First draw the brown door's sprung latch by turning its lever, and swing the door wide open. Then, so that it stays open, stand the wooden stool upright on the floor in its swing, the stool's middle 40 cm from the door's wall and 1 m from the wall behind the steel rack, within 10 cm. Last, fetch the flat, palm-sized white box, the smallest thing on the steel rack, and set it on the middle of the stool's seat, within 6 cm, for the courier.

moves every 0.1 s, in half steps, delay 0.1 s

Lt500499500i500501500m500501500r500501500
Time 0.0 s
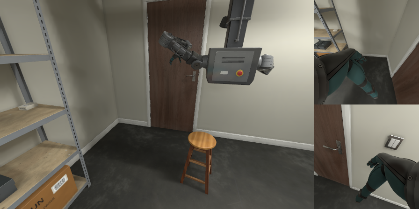C523 R696562674465593509530502595096t515488623i521606624m504606625r487607622e758549578 L552539644501587549599491512096t515512623i521394624m504394625r487393622e518486555

L488498510500506502500t500489501i500512501m500512500r500512500
L471496526499518506500t500488501i500514501r500512500
L455496541498528510500t500486501i500513500m500512500r500512500
L445500550498534514500t500487500i500512500m500512500r500512500
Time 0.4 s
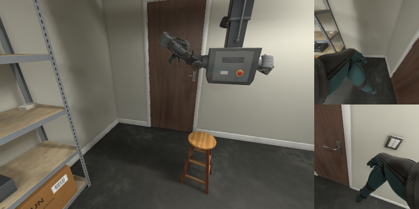C523 R696562674465593509530502595096t515488623i521606624m504606625r487607622e758549578 L548538647503587549600494505080t515501624i521407625m504405625r487404622e518486554

L442502555499538516500t500488500i500512500m500512500r500512500
L444506556499538516500t500488500i500511500m500512500r500512500
L448510554501538516500t500496500i500505500m500505500r500505500
L452516555501538516500t500497500i500504500m500505500r500505500e495508495
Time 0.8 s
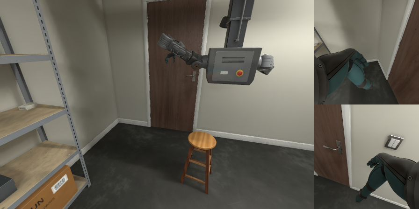C523 R696562674465593509530502595096t515488623i521606624m504606625r487607622e758549578 L538539658506588546598504480051t515486625i521422625m504419625r488419622e516489551

L456522556501538516500t500497500i500502500m500504500r500504500e494508499
L459530554501538516500t500501500i500501500m500501500r500503500e495510507
L465536553503536517500t500493499i500505499m500502499
L470538548503534517500t500499500i500501500m500501500
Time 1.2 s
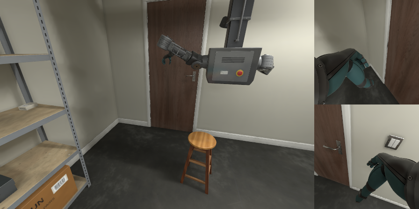C523 R696562674465593509530502595096t515488623i521606624m504606625r487607622e758549578 L529545670509589545586515452045t515484624i521425625m504423625r488423622e514492551

L477538541504530515500t500492499i500504500m500503500
L482536536504524513500t500501500i500497500m500500501
L487532530504520511500
L492528525503516509500i500497500m500499500
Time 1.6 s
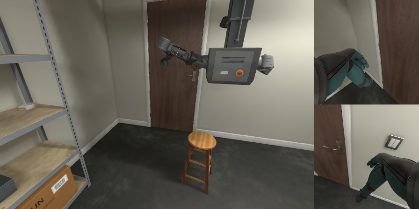C523 R696562674465593509530502595096t515488623i521606624m504606625r487607622e758549578 L525552678509589545575524438042t515481624i521425625m504424626r488423622e513496555

L493518515503510505500
hold
hold
L500500500500500500500
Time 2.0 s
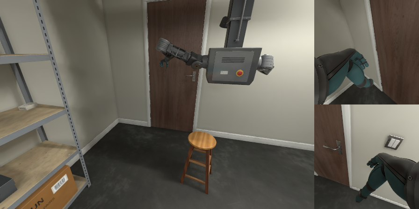C523 R696562674465593509530502595096t515488623i521606624m504606625r487607622e758549578 L524555680510588546571526435044t515482624i521424625m504424625r488423622e512497556

hold
B500500499
B500499490
B500497474
B500495456
B500494441
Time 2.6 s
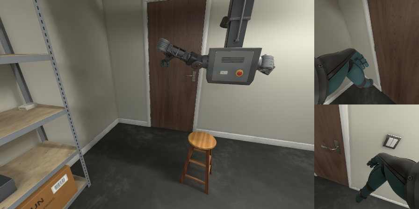C523 R702562671465593510534502594096t515488623i521606624m504606625r487607622e762549571 L531555685512588546568526432044t515482624i521424625m504424625r488423622e515497564

B500493431
B501493426
B502493427
B501493432
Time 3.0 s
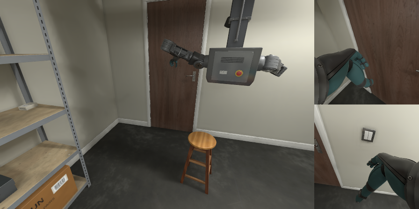C523 R732562657468593517552502586096t515488623i521606624m504606625r487607622e771549546 L567555702520588542554526420044t515482624i521424625m504424625r488423622e528497588

B501494442
B501496457
B501498475
hold
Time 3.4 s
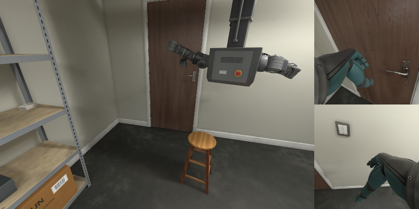C523 R752562643470593521563502578096t515488623i521606624m504606625r487607622e775549531 L594555711526588539542526413044t515482624i521424625m504424625r488423622e537497600

hold
hold
hold
hold
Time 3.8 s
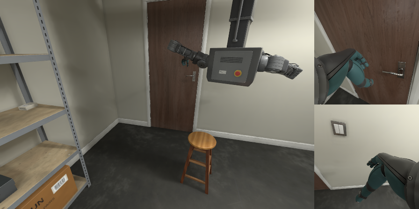C523 R753562641471593522564502577096t515488623i521606624m504606625r487607622e775549529 L597555712526588539541526413044t515482624i521424625m504424625r488423622e539497602

L509520518503508505500
L518542537507518509500
L529562558510524516500
L531566568513528518500
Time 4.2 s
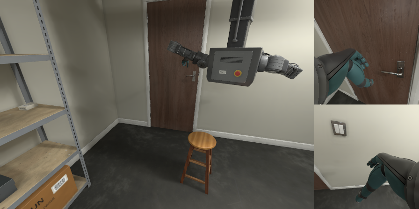C523 R753562641471593522564502577096t515488623i521606624m504606625r487607622e775549529 L599559715526588539535529411044t515482624i521424625m504424625r488423622e539500605

L534568575513528518500
L532564574513528520500
L533560570513528520500
L534554566512528522500
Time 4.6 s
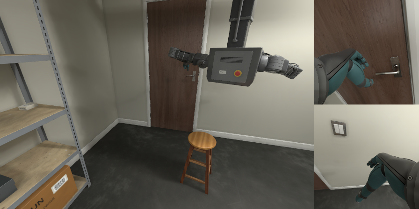C523 R753562641471593522564502577096t515488623i521606624m504606625r487607622e775549529 L606573731522588542511541409044t515482624i521424625m504424625r488423622e543520621

L529548558513526520500
L526540549511522520500
L520530536511520518500
L520522528510516516500
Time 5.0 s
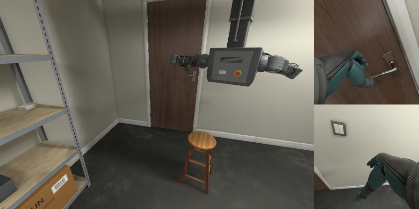C523 R753562641471593522564502577096t515488623i521606624m504606625r487607622e775549529 L611581741518587545491547412044t515482624i521424625m504424625r488423622e547532626

L513516518508514513500
L512512512504510511500
L505504507503506507500
L502502502
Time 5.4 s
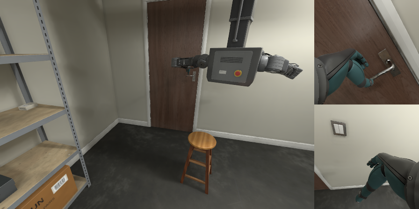C523 R753562641471593522564502577096t515488623i521606624m504606625r487607622e775549529 L615585745514586548477550417044t515482624i521424625m504424625r488423622e550539629

hold
hold
hold
L507520509
L511540520
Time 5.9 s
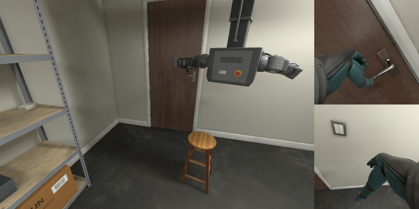C523 R753562641471593522564502577096t515488623i521606624m504606625r487607622e775549529 L615585746514586549476551417044t515482624i521424625m504424625r488423622e551540629

L514556525
L512556526t500495500i500504500m500505500r500505500
L510560528
L510566528498500500500i500504500m500505500r500505500
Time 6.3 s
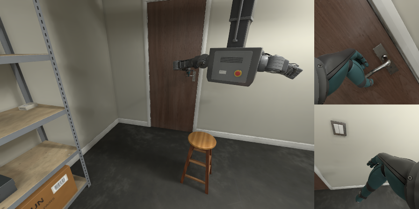C523 R753562641471593522564502577096t515488623i521606624m504606625r487607622e775549529 L617596751514586549476551417039t515480624i521426625m504426625r488426622e557550632

L510576528499500496500t500497500i500504500m500505500r500505500
L512578528497500491500t500497500i500504500m500505500r500505500
L512570522496500485500t500497500i500504500m500505500r500505500
L514552514494500477500t500497500i500504500m500505500r500505500
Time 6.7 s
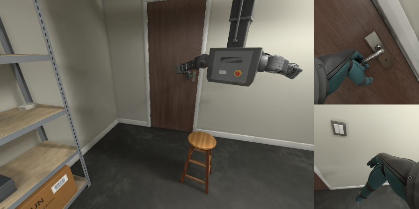C523 R753562641471593522564502577096t515488623i521606624m504606625r487607622e775549529 L619609755516587547477550416030t515476624i521430625m504432625r488431622e565557634

L515536507493500470500t500496500i500504500m500505500r500505500
L516536501491500470500i500504500m500505500r500505500
L521532497491500470500t500496500i500504500m500505500r500505500
L521530495491500470500t500496500i500504500m500505500r500505500
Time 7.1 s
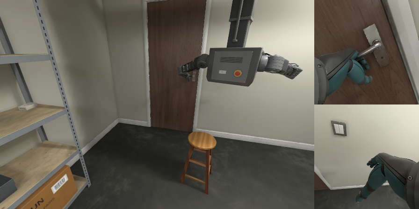C523 R753562641471593522564502577096t515488623i521606624m504606625r487607622e775549529 L623616757534584543488549414019t515472624i521436625m504439625r488438622e571560637

L523528494491500470500t500496500i500504500m500505500r500505500
L526528492491500470500t499496500i500504500m500505500r500506500
L526526492491500470500t499496500i500504500m500505500r500506500
L528526490491500470500t500496500i500505500m500505500r500505500
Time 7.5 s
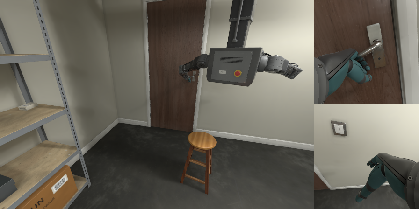C523 R753562641471593522564502577096t515488623i521606624m504606625r487607622e775549529 L627619757551577538498546411009t515467624i521441625m504446626r488445622e574558639

L528524490492500474500t500496500i500505500
L526524490492500476500t500496500i500505500
L524520492493500481500t500495500i500505500
L524520492494500485500t500495500
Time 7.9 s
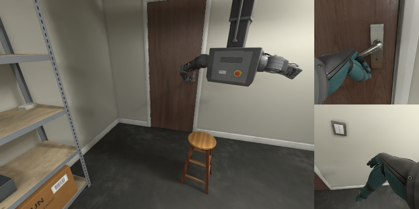C523 R753562642471593522564502577096t515488623i521606624m504606625r487607622e775549529 L631621756564569534506540409000t515462624i521447626m504450625r488449622e578559641

Lt500495500
Lt501492497i500506498m500502499
Lt502480492i499513495m500505497
Lt501488495i499509497m500503498
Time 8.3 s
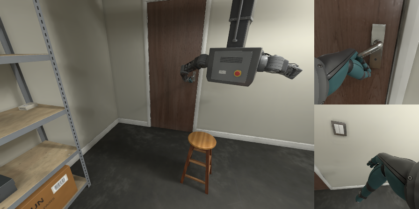C523 R753562642470593522564502577096t515488623i521606624m504606625r487607622e775549529 L632621756567566533508538408000t515457624i522449626m504451625r488449622e578560641

Lt501497499i499504499m500501500
L510516479500504500500t501499500i499503499m501500500
L501516458500508500500t501499499i500503499
L487516433502512502500i500502499
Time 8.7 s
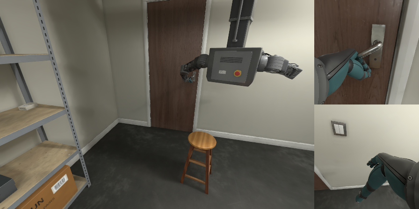C523 R753562642471593522564502577096t515488623i521606624m504606625r487607622e775549529 L631621753568566531505538408000t515459624i521450626m505451625r488449622e575559640

L474516413503514507500
L465512407506514513500m499500500
L456506410507516519500
L451500415511516522500
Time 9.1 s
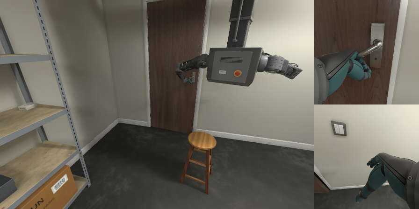C523 R753562641470593522564502577096t515488623i521606624m504606625r487607622e775549529 L623621737565571527494541409000t514461624i521452625m504451625r488449622e558553632

L447498418512516524500t501496499
L445498418514516527500i500499500
L440496419513516529500
L438494421514518527500
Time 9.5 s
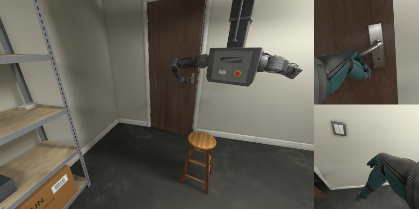C523 R753562641470593522564502577096t515488623i521606624m504606625r487607622e775549529 L612619724557578527479546414000t514461624i521452625m504451625r488449622e549543627

L436494422514518525500
L434494424514518525500
L432492424514516523500
L430492423513518520500t500496498
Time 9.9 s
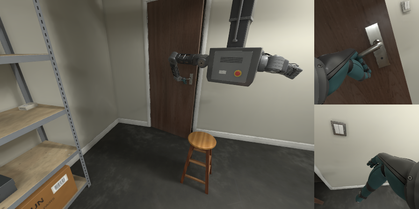C523 R753562641471593522564502577096t515488623i521606624m504606625r487607622e775549529 L596616709545584530460549423000t514461624i521452625m504451625r488449622e543522621

L429492425511518518500
L427494425512518516500
L427494427508518512500i501498500
L425496427507518507500t501499500i501496501m500498501r500498500
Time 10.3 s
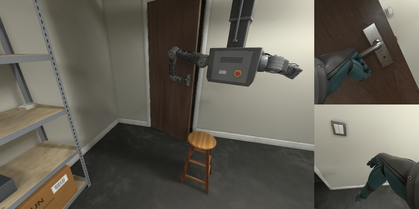C523 R753562641471593522564502577096t515488623i521606624m504606625r487607622e775549529 L582614696540586532446550432000t514461623i521452625m504451625r488449622e543510618

L425494429505518505500t501509501i502486503m500488502r499488501
L426492433505518505500t500520501i502473503m500478501r500483501
L427488439503516507500t500522500i501474501r500481500
L434482448503514505500t500515500i499483499m500487500r501489499
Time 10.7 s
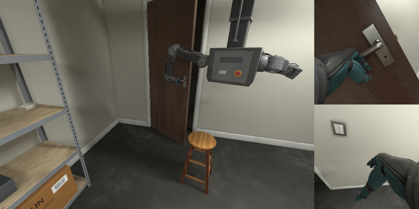C523 R753562641470593522564503577096t515488623i521606624m504606625r487607622e775549529 L567612683540586531437550441030t514478625i523430628m504435625r487432623e544505616

L440476458505514505500t501506500i498493498m500486500r500491499
L448476461504512503500m500490499
L451476465502510502500m500496500
L458478471502508502500i500500499m500501500
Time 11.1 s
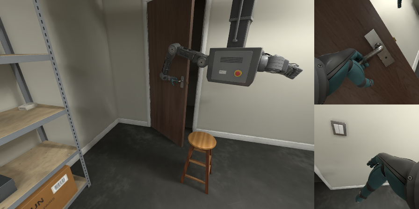C523 R753562641471593522564502577096t515488623i521606624m504606625r487607622e775549529 L557608676540586530432550447046t515484624i521423626m504422625r487424622e544503615

L465482478500506502500t500499500
L471486481500506500500
L476488484
L484492489500504500500
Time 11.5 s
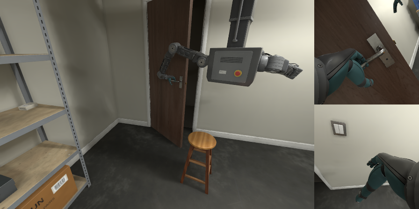C523 R753562641471593522564502577096t515488623i521606624m504606625r487607622e775549529 L549604671541586529429550451044t515483625i521424625m504424625r487423622e544501614

hold
L500498500
hold
L500500500
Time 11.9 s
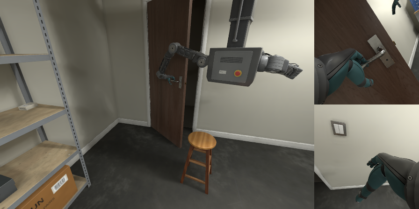C523 R753562641471593522564502577096t515488623i521606624m504606625r487607622e775549529 L548603671542586528429550451044t515483625i521424625m504424625r487423622e544501614

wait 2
R509526497511500498500 L493484495
R517552495523498496500 L484466487
R526578490533498495500 L477450482
R532580491539496494500 L475448480
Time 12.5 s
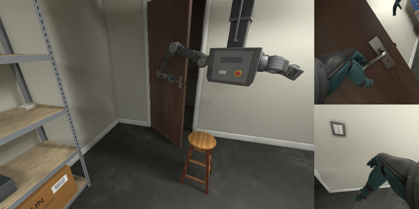C523 R756569641472591530564494577096t515488623i521606624m504606625r487607622e776555521 L546599669542586528429550451045t515483625i521423625m504423625r487423622e545497613

R540582492540496492500 L473446481498500500500i500501500
R546576493540494490500 L475446482496498499500
R554570493538492490500 L478450484490494498500
R562562492538490488500 L484456487485490495500
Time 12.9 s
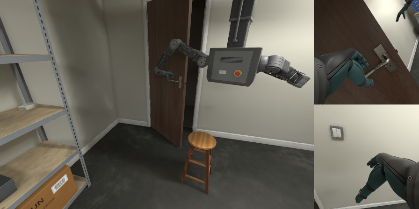C523 R764584640476581553560469574096t515488623i521606624m504606625r487607622e776566506 L541588666541587527429549449044t515483625i521424625m504424625r487423622e548490610

R574548494537488486500 L491468490483488493500
R584536496533484483500e494516473 L497478493483490493500
R589516501528482480500e510482491 L503488496483492493500
R591502503524484480500 L506494499485494491500
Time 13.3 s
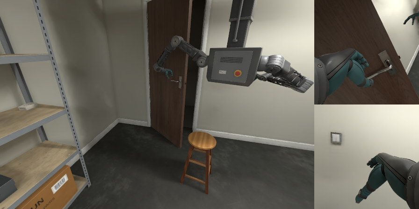C523 R779593639478570568548447570096t515488623i521606624m504606625r487607622e775568500 L539582663543588520435545439044t515483625i521424625m504424625r487423622e550486610

R585486502517486483500 L508500501487494492500
R575482500511488486500 L508504501489496492500e506504511
R559478500506490487500 L508504501491496494500
R542484501504492490500 L506504501493496495500
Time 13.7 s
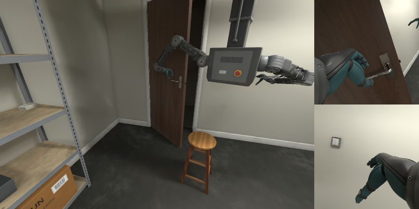C523 R795590640479565573534435568096t515488623i521606624m504606625r487607622e782552504 L541582663547587514440543433044t515483625i521424625m504424625r487423622e551486612

R522490500
R508496499500498498500
hold
hold
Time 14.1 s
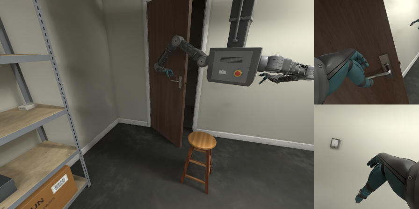C523 R799588639479565573530433568096t515488623i521606624m504606625r487607622e782548505 L542583663548587512442542431044t515483625i521424625m504424625r487423622e551486612

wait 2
B500501501
B499504506
R500500502 B496510515
B492518526
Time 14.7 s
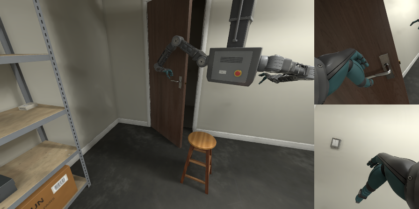C523 R798588641479565573529433568096t515488623i521606624m504606625r487607622e781548508 L540583663548587513442542430044t515483625i521424625m504424625r487423622e548486611

B489527538
B487535548
B486543558
B485550566
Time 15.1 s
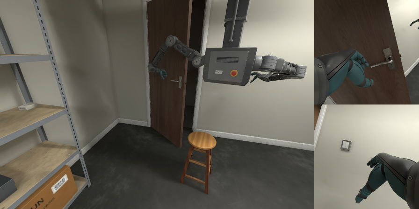C523 R772588660471565570521433571096t515488623i521606624m504606625r487607622e769548529 L514583653546587518450542424044t515483625i521424625m504424625r487423622e525486601

B486557573
B487562579
B490567583
B493570586
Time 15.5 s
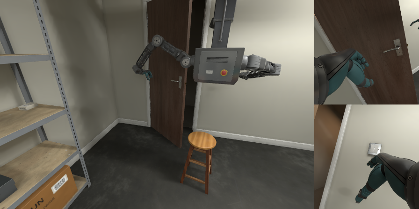C523 R719588692457565563506433574096t515488623i521606624m504606625r487607622e742548564 L468583632542587527467542416044t515483625i521424625m504424625r487423622e488486583

B498571587
B502571587
B506568584
B509565580
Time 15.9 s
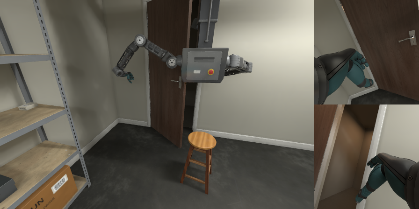C523 R651588720443565551489433573096t515488623i521606624m504606625r487607622e704548602 L421583602534587536488542410044t515483625i521424625m504424625r487423622e453486560

B512559575
B514552569
B515545562
B514537552
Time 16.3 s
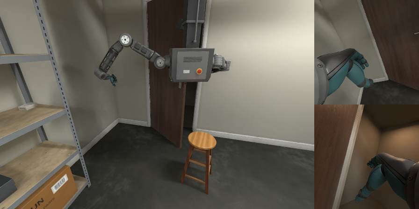C523 R590588736434565538474433569096t515488623i521606624m504606625r487607622e668548631 L389582573526587543507542410044t515483625i521424625m504424625r487423622e431486541

B512529542
B510521531
B507513520
B503506509
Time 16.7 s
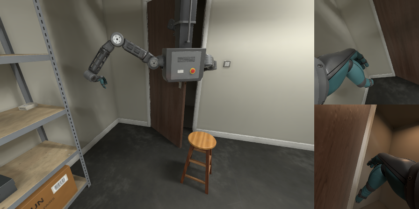C523 R558589741430565530466433566096t515488623i521606624m504606625r487607622e650548644 L376582557521587545517542411044t515483625i521424625m504424625r487423622e422486531

hold
hold
hold
hold
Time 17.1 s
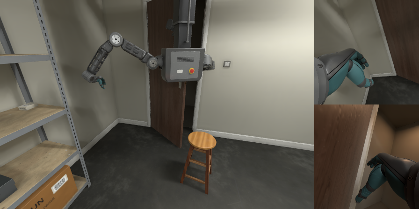C523 R556589741430565530466433566096t515488623i521606624m504606625r487607622e650548644 L376583555521587545517542411044t515483625i521424625m504424625r487423622e422486531

hold
hold
R500500500
hold
hold
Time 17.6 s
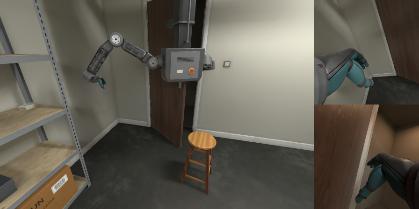C523 R556588741430565530466433566096t515488623i521606624m504606625r487607622e649548644 L376583556520587545517542411044t515483625i521424625m504424625r487423622e422486531

R484500501498494500500
R467500503494488497500
R455496503494484497500
R458496499492484497500
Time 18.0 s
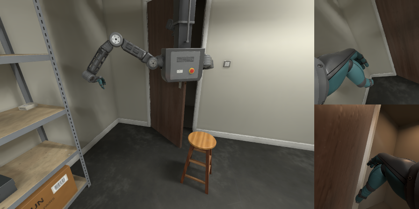C523 R550588741429566524461435565096t515488623i521606624m504606625r487607622e644544648 L375583556520587545517542411044t515483625i521424625m504424625r487423622e422486531

R461500493492482497500
R459498489493484495500e455464525
R458498487494484497500e459466517
R455496480494486497500e463474516
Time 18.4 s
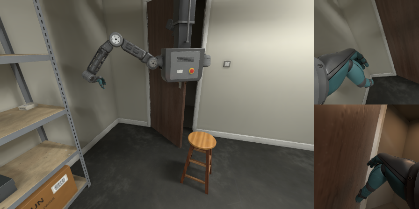C523 R543588739428569513453439563096t515488623i521606624m504606625r487607622e638539651 L375583556520587545517542411044t515483625i521424625m504424625r487423622e422486531

R450496469496488497500
R442494456499492496500
R438494447
R420492434500496498500i503500500
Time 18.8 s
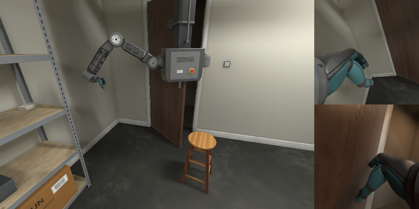C523 R536587734429570508449441562096t515488623i515606623m503606625r487607622e634535653 L376583556521587545517542411044t515483625i521424625m504424625r487423622e422486531

R403492425502496498500i507500501
R393490425i510500501
R392490429505492497500i512501501
R395486438i513501501m502501500
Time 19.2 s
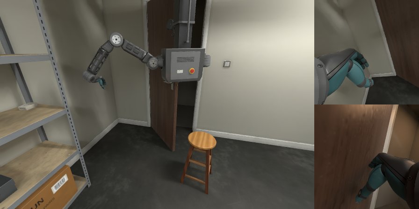C523 R521586723430571510450442564096t515488623i513604624m502606625r487607622e635540652 L376583556521587545517542411044t515483625i521424625m504424625r487423622e422486531

R402486445m501500500
R408490454505496497500i509501500
R415492465i501500500
R416490470503500496500i497500500
